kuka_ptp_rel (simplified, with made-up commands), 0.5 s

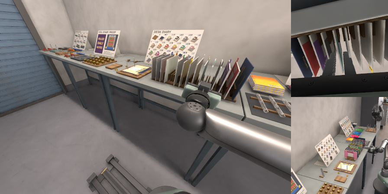R joints -59 -52 -25 140 71 -86 -83, 345 -164 68, 72 -69 -1, 69 72 11, 16. Torso joints 75. Base. Head -9 34. Camera 20 137 255, 82 -12 -56, -15 -99 0

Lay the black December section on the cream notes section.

PTP_REL {A1 2.80, A2 -5.05, A3 1.22, A4 1.34, A5 -0.30, A6 2.11, A7 -8.84}
SET_torso({t1 1.0})
